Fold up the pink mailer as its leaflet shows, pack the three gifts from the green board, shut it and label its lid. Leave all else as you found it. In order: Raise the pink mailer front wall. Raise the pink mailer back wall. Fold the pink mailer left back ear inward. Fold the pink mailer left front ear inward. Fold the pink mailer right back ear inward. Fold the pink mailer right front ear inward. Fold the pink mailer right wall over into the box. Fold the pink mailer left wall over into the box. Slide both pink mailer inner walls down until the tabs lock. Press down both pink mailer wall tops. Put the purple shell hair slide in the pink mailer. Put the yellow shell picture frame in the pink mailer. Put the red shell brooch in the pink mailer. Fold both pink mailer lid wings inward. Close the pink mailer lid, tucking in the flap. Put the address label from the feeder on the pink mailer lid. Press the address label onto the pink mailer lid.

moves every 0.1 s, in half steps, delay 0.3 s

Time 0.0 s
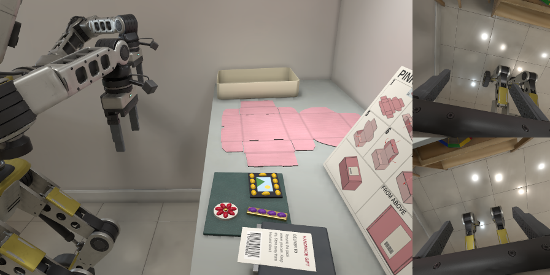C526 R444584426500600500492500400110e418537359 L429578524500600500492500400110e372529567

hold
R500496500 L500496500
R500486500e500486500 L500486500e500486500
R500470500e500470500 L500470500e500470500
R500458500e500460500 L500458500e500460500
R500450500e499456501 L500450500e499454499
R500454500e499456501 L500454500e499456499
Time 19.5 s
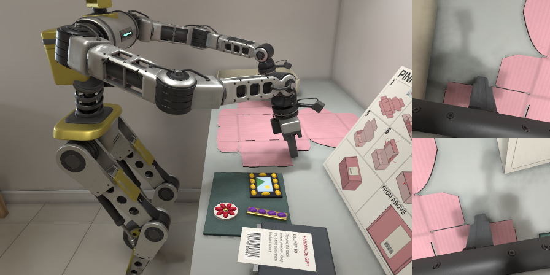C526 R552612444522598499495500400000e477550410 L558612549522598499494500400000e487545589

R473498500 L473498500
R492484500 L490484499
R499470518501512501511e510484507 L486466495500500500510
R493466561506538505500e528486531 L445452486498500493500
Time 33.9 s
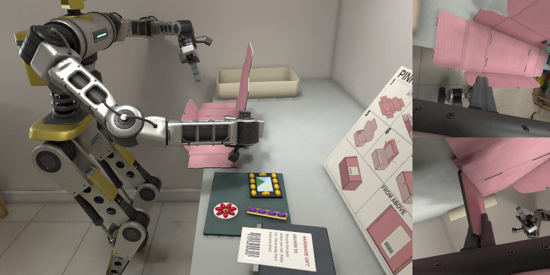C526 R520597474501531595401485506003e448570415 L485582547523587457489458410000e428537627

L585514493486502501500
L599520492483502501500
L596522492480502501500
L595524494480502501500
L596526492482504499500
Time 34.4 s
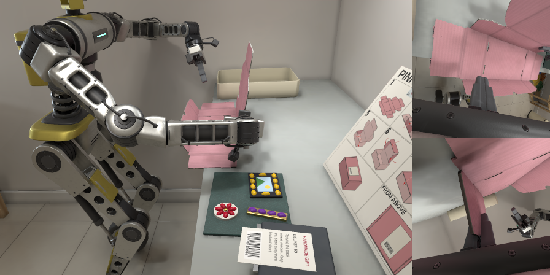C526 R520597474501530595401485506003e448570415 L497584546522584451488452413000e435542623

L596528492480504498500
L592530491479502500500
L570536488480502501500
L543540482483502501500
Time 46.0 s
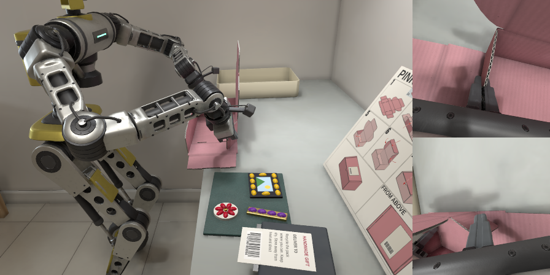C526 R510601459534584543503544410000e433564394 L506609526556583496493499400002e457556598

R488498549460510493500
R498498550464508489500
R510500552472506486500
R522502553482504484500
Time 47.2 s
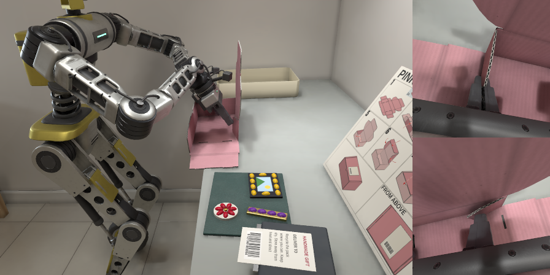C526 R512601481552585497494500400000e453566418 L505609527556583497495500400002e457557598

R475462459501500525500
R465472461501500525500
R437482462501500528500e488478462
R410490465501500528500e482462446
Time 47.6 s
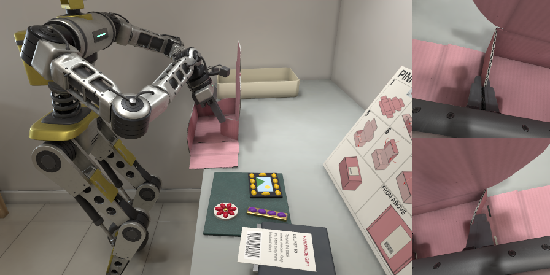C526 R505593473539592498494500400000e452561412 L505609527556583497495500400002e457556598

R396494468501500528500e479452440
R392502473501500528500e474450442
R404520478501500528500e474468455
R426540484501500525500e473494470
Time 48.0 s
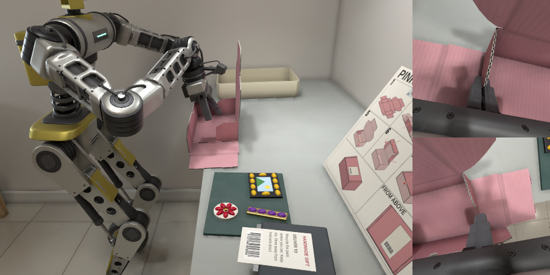C526 R487589464517599499494500400000e448554402 L505609526556583497494500400002e457556598

R463558491502500515500
R497564494500500506500
R531542496
R552512496
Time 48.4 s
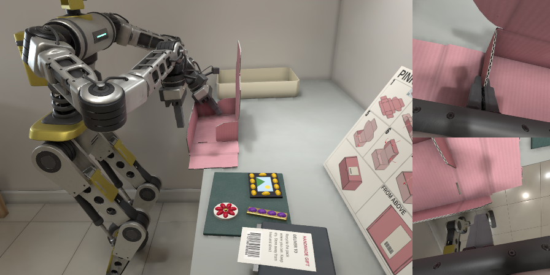C526 R471595461501600500495500400000e443551395 L505609526556583497494500400002e457556598

R564498501
R561498510
R556498524500500503500
R547498537500500506500
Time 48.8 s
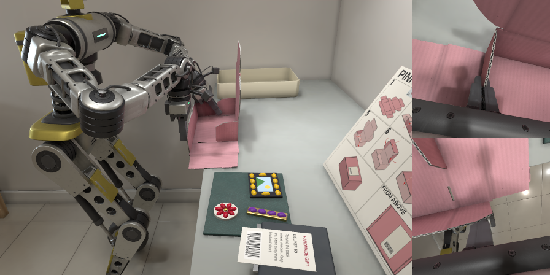C526 R479602460500600500495500400000e445553398 L506609527556583497495500400002e457556598

R532498551500500508500
R519500560500500508500
R502500561500500508500
R489500560500500508500
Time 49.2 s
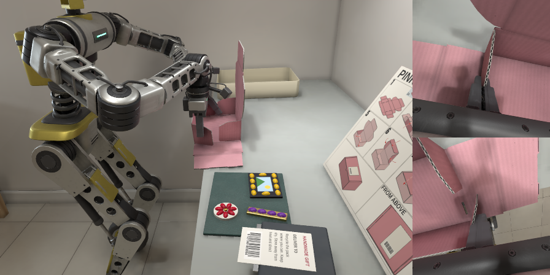C526 R490602466496600500495500400000e453553408 L506609527555583498496500400002e458556598

R471502552500500508500
R461502543500500508500
R473502524
R493500505
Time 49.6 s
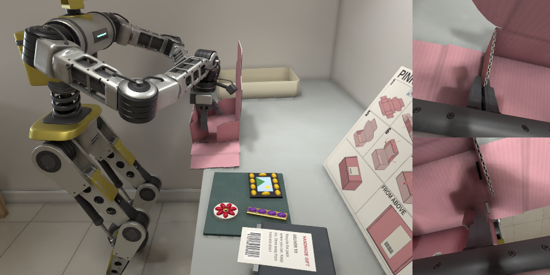C526 R488602480488599500495499400000e458555418 L506609527556583497494500400002e457556598

R518492484501502493500
R535482467501502487500e497478473
R532474462501500482500
R521466459499498477500
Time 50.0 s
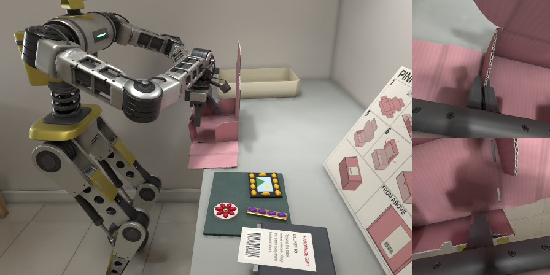C526 R485602483487599500495499400000e458556419 L506609527556583497494500400002e457556598

R512458457497500473500
R507456460499500475500
R503474476499500486500
R502492491
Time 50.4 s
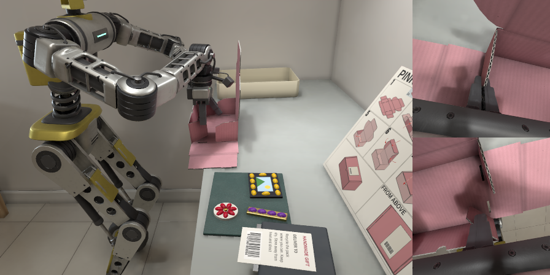C526 R491594473505600500494500400000e456550410 L506609527556583497494500400002e457556598

hold
hold
hold
hold
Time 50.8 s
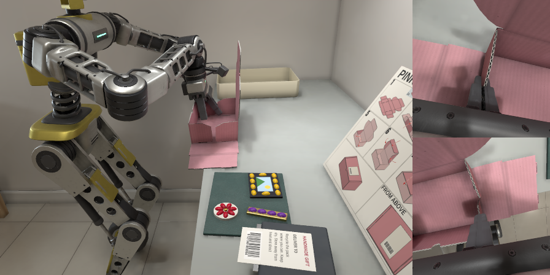C526 R492590470512599499494500400000e454549406 L506609526556583497494500400002e457556598

R463506458500500494500
R427514417500500492500
R422524408500500492500
R439534418498498487500
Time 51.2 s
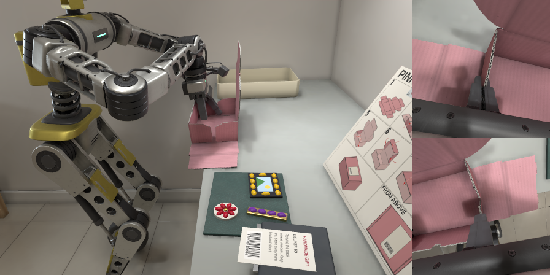C526 R489591466513599499494500400000e451549403 L506609527555583497494500400002e457556598

R458552427497500473500
R474564436498500460500
R486568455496500453500
R494566473498500452500
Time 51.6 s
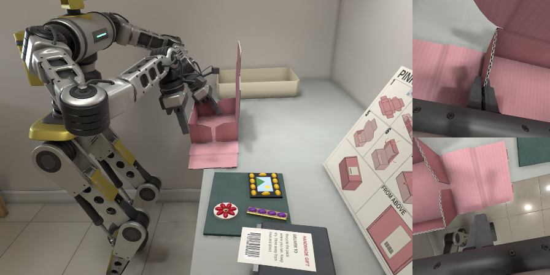C526 R475598448526596498494500400000e429549384 L506609526556583497494500400002e457556598

R502562483498500452500
R515554489496500448500
R525546496496500445500e482544514
R535528500497498459500e501534514
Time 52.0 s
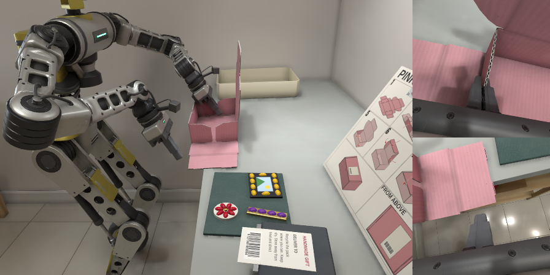C526 R473611441554584497494500400000e412551379 L506609526556583497494500400002e457556598

R548506500499498480500
R541474497517492494500
R522444493535482497500
R507426498545478498500
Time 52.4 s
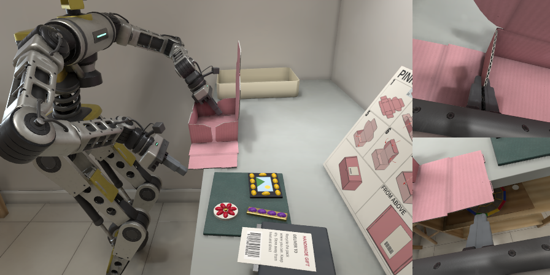C526 R479620440578562496495500400000e411558381 L506609526556583497494500400002e457556598

R503420508547478496500
R502422521541480497500
R502426531535482500500
R505432542526486504500
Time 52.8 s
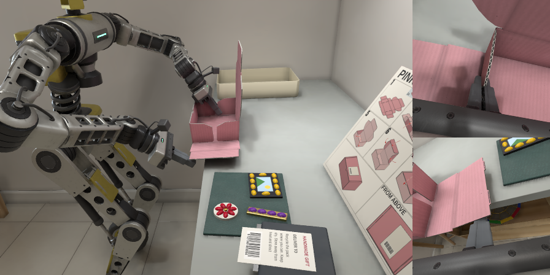C526 R484608440578558522508526404000e402542374 L506609526556583497495499400002e457557598

R507438549516490509500
R512452546506492517500
R515470538498494523500
R514480535493496526500e556504507
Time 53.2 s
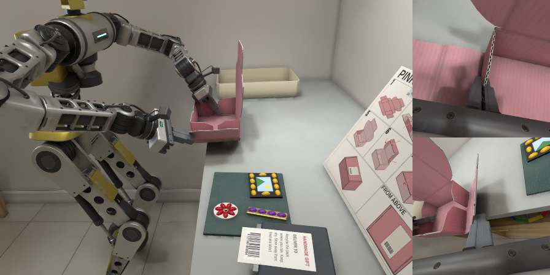C526 R484591449573552545518549414000e400536373 L506609526555583496495499400002e457557598

R517484537487496532500e579508517
R529484542478496545500e616510533
R535486548470496554500e647502555
R536486549463498556500
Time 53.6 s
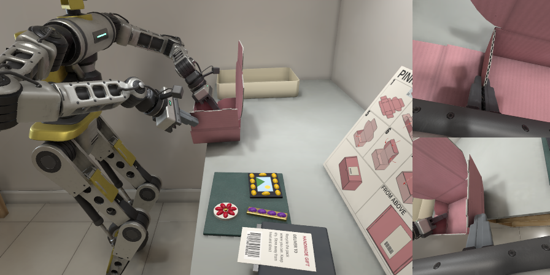C526 R488585457559567544511547412000e413537375 L506609526556583497496499400002e457556598

R532490545465504547510
R526494537480516528500
R521500524491524510510
R516504518497524500500
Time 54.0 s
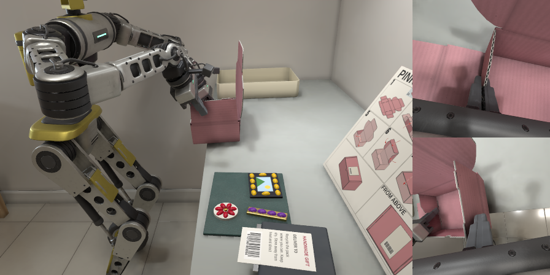C526 R494582466531591527500528404000e444536391 L506609526555583497495500400002e457556598

R513508515501520496510
R509512511503516494500
R505516510504514493511
R505520510505512491500
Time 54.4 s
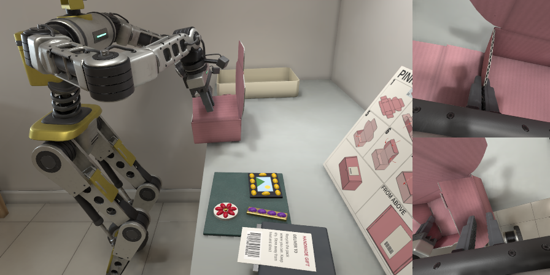C526 R498582471527595516481521404029e451536398 L506609527555583497496499400003e457556598

R505522510505512488511
R505526510504512487500
R503536508499510483505
R505548507492506479500
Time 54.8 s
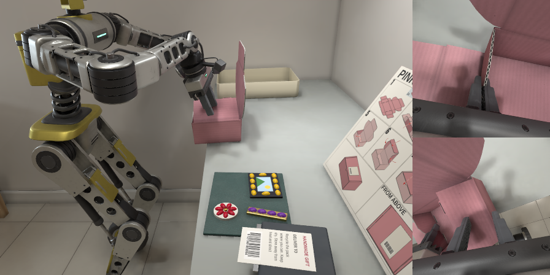C526 R499585473533593515475524406050e451538399 L506609527555583498496500400003e458556597

R506554503479496481489e512518519
R510552498464482492500
R513548498460472496494
R513550498469472496500
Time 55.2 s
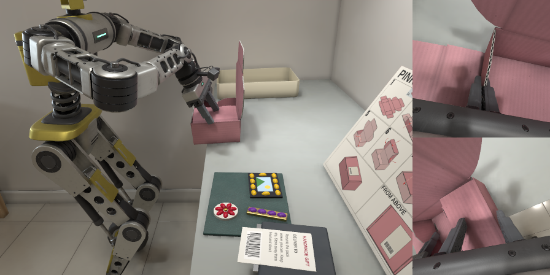C526 R500595474547588508475523406047e452543401 L506609527556583497495500400002e457556598

R508544497481478497493
R504524493
R501512493497496500490
R501504490
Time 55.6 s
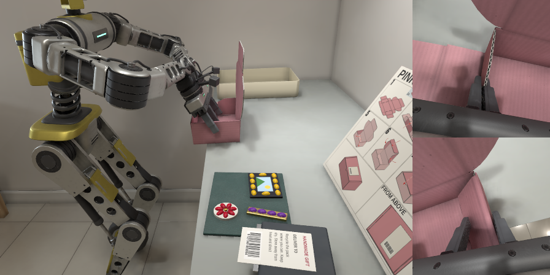C526 R502603474550587497492502400036e456544407 L506609527555583498495500400002e457556598

R500500492500500500490
R501498487
R501498484499502501490
R501498484496502502490
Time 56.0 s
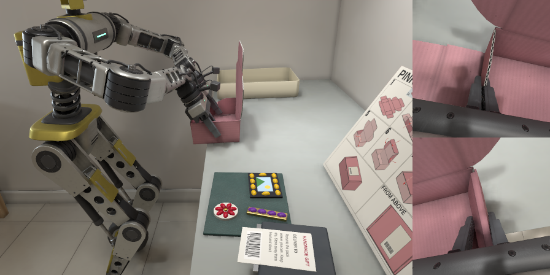C526 R502605473550586499496501400024e455545405 L506609527555583497495500400002e457556598

R501500487496502502490
R502500491496502502491
R503500494494502500492
R503500497496502499494
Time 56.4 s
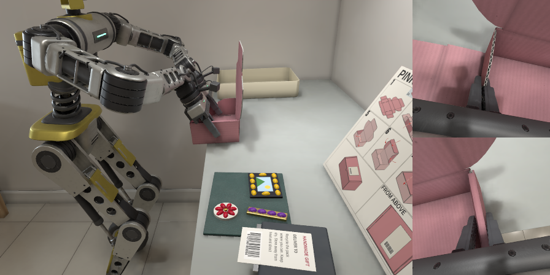C526 R502605471550587499496502400015e453544403 L506609526556583497495500400002e458556597

R503500500497502500495
R503500500500502500495
hold
hold
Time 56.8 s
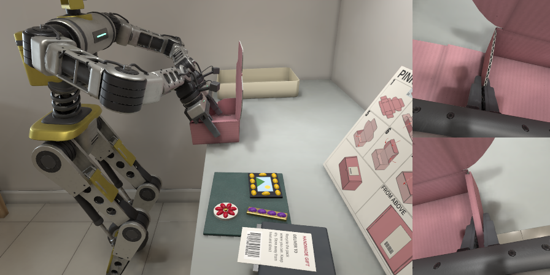C526 R502605470550587498495500400009e454544404 L506609526556583497495500400002e458556598

L499502501500502500511
L496496502500502500531
L481474507e499484513
L468448511499500501495e499472518
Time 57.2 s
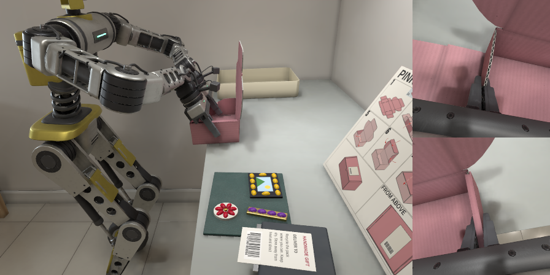C526 R502605470550587498495500400009e454544404 L506609526556583498495500400002e458556598

L462428512501498517500
L458422516502496537471
L452448538502498551500
L452482556503500557500
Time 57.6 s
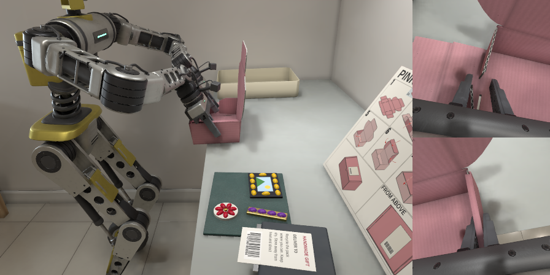C526 R502605470550587497495500400009e454544404 L501601528553584497495500400028e458551601

L467522546502500551500
L491550513501500541500
L509546481500500533500
L519526461501502525500
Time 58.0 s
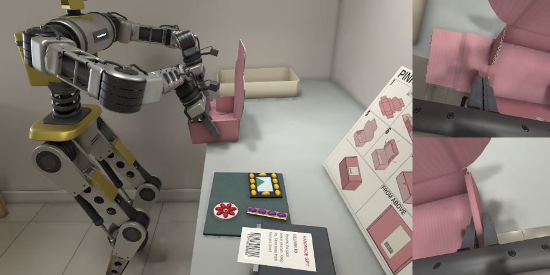C526 R502605470550587498495500400009e454544404 L491595537517599499497500400000e456546605

L517510448501502520500
L507502442501500514500
L494502441500498508500e527500446
L482502443500500508500
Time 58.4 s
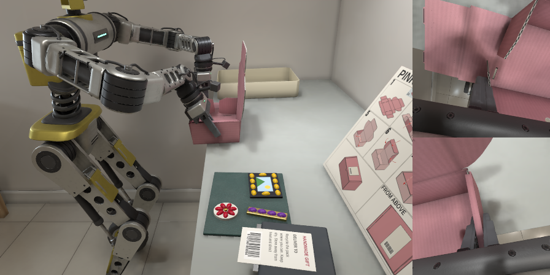C526 R502605470550587497494500400009e454544404 L493601532497600500496500400000e463549594

L466500451500500508500
L459500462499500507500
R500500500500500500500 L471502479499500504500
L493500496
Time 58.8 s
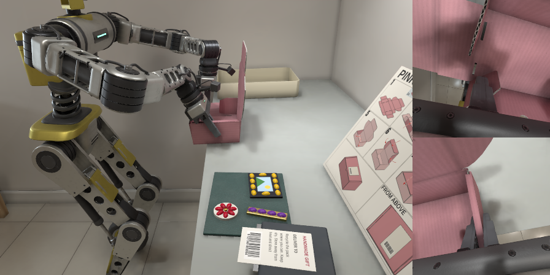C526 R502605470550587497495500400009e454544404 L491602519489599501497500400000e468550584

L519492515500500494500
L538482529501500487500
L536474535499500480500
L525468538497500476500
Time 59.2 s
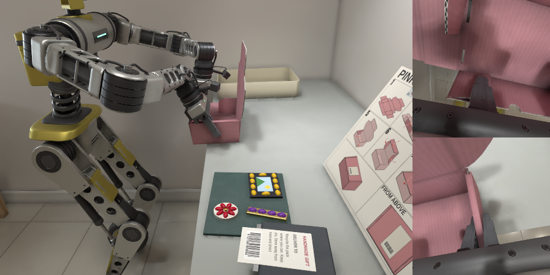C526 R502605470550587498495500400009e454544404 L487602516487599500497500400000e468551583

L516460542499500475500
L510456539500500476500
L505470524501500484500
hold
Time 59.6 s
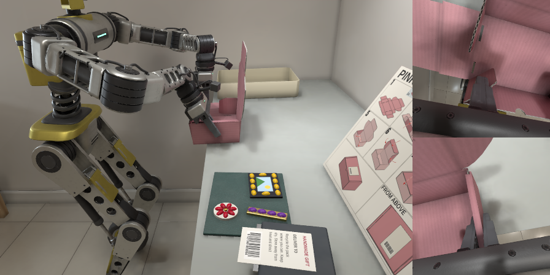C526 R502605470550587498495500400009e454544404 L494595524502600499497500400000e465546592

hold
L500500500500500500500
hold
hold
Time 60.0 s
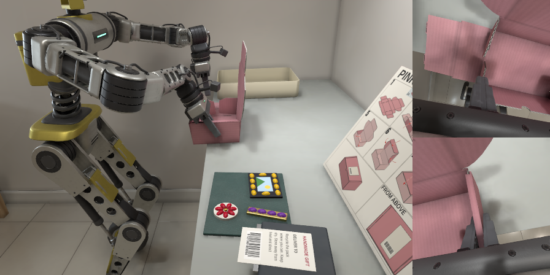C526 R502605470550587498495500400009e454544404 L495590528512599500497500400000e464545596

L495502509
L470508545500500497500
L445514585500502492500
L440524596499502489500
